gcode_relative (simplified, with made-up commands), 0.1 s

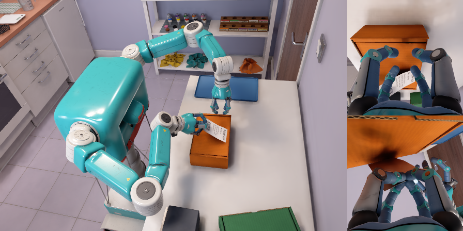R 444 3 136, 66 55 -51, 9 61 79, 0, tips 0 -7 117, 8 0 118, 0 6 116, -6 0 117. L 496 109 125, 0 -18 -98, 68 73 -13, 35, tips 0 24 123, 24 0 123, 0 -24 123, -23 0 123. Base. Camera 592 -751 973, -25 66 -71, 96 24 -11

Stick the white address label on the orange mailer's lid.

T1 G91 G1 X-3.9 Y-0.8 Z-6.7 A-0.3 B0.7 C0.0 S0.0
T2 G91 G1 X2.3 Y-19.9 Z-1.9 A1.8 B0.3 C-0.1 S34.7
